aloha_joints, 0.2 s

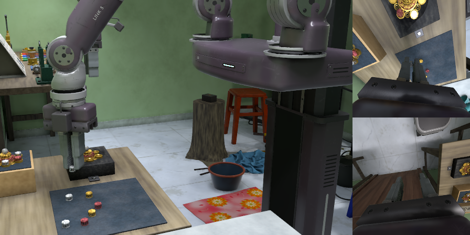R joints 20 23 17 110 0 29 -20, 400 -311 993, 1 0 -100, 0 100 0, 45. L joints -13 50 28 65 0 37 67, 525 85 871, 0 0 -100, -81 58 0, 13. Torso joints 769. Base. Camera 631 869 1180, -38 -88 -27, -92 40 0
[-0.221, 0.878, 0.493, 1.127, -0.006, 0.643, 1.172, 0.14, 0.344, 0.407, 0.303, 1.912, 0.001, 0.511, -0.344, 0.48, 0.769, 0.000, 0.000, 0.000]

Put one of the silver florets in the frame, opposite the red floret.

[-0.329, 0.830, 0.515, 1.177, -0.009, 0.630, 1.195, 0.12, 0.345, 0.407, 0.303, 1.912, 0.002, 0.511, -0.346, 0.48, 0.769, 0.000, 0.000, 0.000]
